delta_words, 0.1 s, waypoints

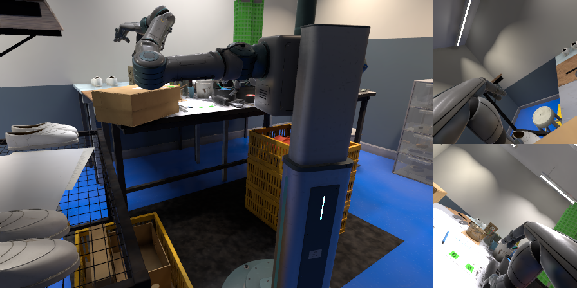R 65 166 1410, -44 70 56, -44 -71 55, 61, tips 15 10 123, 24 86 123, 7 86 123, -8 31 78, -18 32 70. L -375 -20 1190, -53 81 23, 74 58 -33, 85, tips 15 2 122, 24 -97 121, 6 -98 123, -9 -31 79, -18 -32 70. Camera 1083, 0 32 95, 100 -1 0

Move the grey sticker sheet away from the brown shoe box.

R right 20 up 9 near 2 cw 1 open 8t500495500i500503500m499505500r500500499l500500500 L right 0 cw 1 tipleft 1 open 5t500504500i500496499m500496500r500500499l500500501
